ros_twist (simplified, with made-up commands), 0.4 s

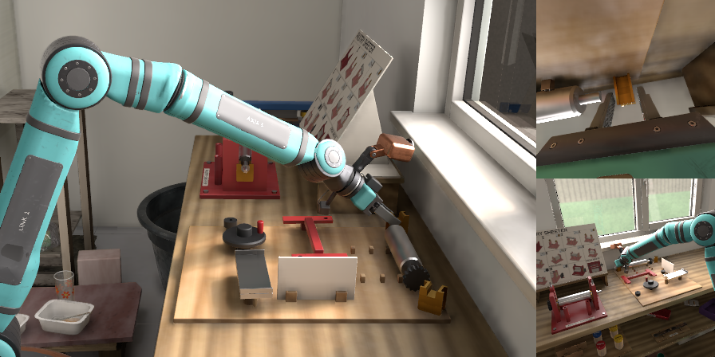R 767 549 831, 66 38 -64, -50 87 0, 40. Base. Camera 994 -902 1459, -32 88 -35, 94 35 2

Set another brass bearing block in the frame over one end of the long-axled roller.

twist: {linear: {x: -0.001, y: 0.000, z: -0.001}, angular: {x: 0.00, y: 0.00, z: 0.00}}
gripper: {position: 0.000}
cmd_vel: {linear: {x: 0.000, y: 0.000}, angular: {z: 0.000}}
